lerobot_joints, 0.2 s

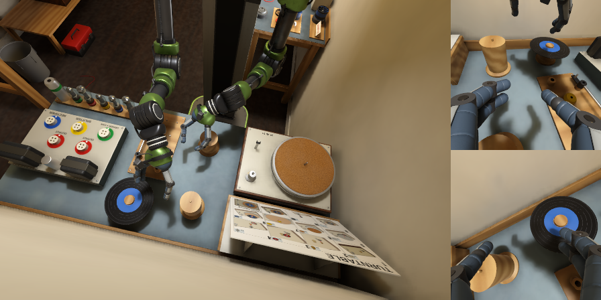R joints -10 20 98 26 -60 108, 732 -96 185, 66 -10 -74, -35 -92 -18, 98, tips 0 -58 145, 12 57 147, -12 57 147. L joints -23 -9 120 42 -58 68, 532 -23 147, 82 -25 -52, -28 -96 1, 47, tips 0 32 145, 12 -31 146, -12 -33 146. Torso joints 612. Base. Camera 862 110 889, -41 0 -91, -19 98 9
{"right_j1.pos": -9.8, "right_j2.pos": 20.1, "right_j3.pos": 97.5, "right_j4.pos": 26.1, "right_j5.pos": -59.7, "right_j6.pos": 107.6, "right_grip.pos": 78, "right_thumb_x.pos": 0.0, "right_thumb_y.pos": -58.1, "right_thumb_z.pos": 145.3, "right_index_x.pos": 11.5, "right_index_y.pos": 57.1, "right_index_z.pos": 146.6, "right_middle_x.pos": -11.5, "right_middle_y.pos": 56.5, "right_middle_z.pos": 146.8, "left_j1.pos": -22.8, "left_j2.pos": -9.0, "left_j3.pos": 119.8, "left_j4.pos": 42.4, "left_j5.pos": -57.6, "left_j6.pos": 68.5, "left_grip.pos": 37, "left_thumb_x.pos": 0.0, "left_thumb_y.pos": 31.6, "left_thumb_z.pos": 145.5, "left_index_x.pos": 11.5, "left_index_y.pos": -30.7, "left_index_z.pos": 146.4, "left_middle_x.pos": -11.5, "left_middle_y.pos": -33.4, "left_middle_z.pos": 146.4, "t1.pos": 612.0, "forward.pos": 0.0, "left.pos": 0.0, "turn_left.pos": 0.0}

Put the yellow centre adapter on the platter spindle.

{"right_j1.pos": -4.3, "right_j2.pos": 21.7, "right_j3.pos": 94.3, "right_j4.pos": 25.9, "right_j5.pos": -58.8, "right_j6.pos": 106.6, "right_grip.pos": 77, "right_thumb_x.pos": 0.0, "right_thumb_y.pos": -57.9, "right_thumb_z.pos": 145.3, "right_index_x.pos": 11.5, "right_index_y.pos": 56.8, "right_index_z.pos": 146.6, "right_middle_x.pos": -11.5, "right_middle_y.pos": 56.6, "right_middle_z.pos": 146.9, "left_j1.pos": -29.6, "left_j2.pos": -2.1, "left_j3.pos": 111.2, "left_j4.pos": 40.7, "left_j5.pos": -58.8, "left_j6.pos": 65.6, "left_grip.pos": 37, "left_thumb_x.pos": 0.0, "left_thumb_y.pos": 32.8, "left_thumb_z.pos": 145.7, "left_index_x.pos": 11.5, "left_index_y.pos": -32.0, "left_index_z.pos": 146.6, "left_middle_x.pos": -11.5, "left_middle_y.pos": -31.2, "left_middle_z.pos": 146.8, "t1.pos": 612.0, "forward.pos": 0.0, "left.pos": 0.1, "turn_left.pos": 0.0}
